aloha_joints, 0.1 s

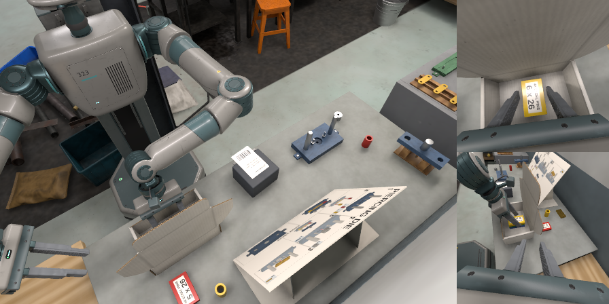R joints 68 44 -33 91 -87 93 -27, 691 -250 212, 25 62 -74, 93 -37 0, 36. L joints 90 13 -92 97 -115 86 86, 677 -24 53, 42 0 -91, 1 -100 0, 72. Torso joints 644. Base. Camera 1036 -3 905, -51 25 -82, 51 86 -5
[1.579, 0.234, -1.607, 1.696, -2.004, 1.496, 1.495, 0.56, 1.180, 0.764, -0.577, 1.587, -1.513, 1.624, -0.477, 0.28, 0.644, 0.000, 0.000, 0.000]

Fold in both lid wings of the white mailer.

[1.590, 0.268, -1.598, 1.732, -1.999, 1.477, 1.447, 0.56, 1.227, 0.732, -0.610, 1.540, -1.523, 1.669, -0.519, 0.28, 0.645, 0.000, 0.000, 0.000]
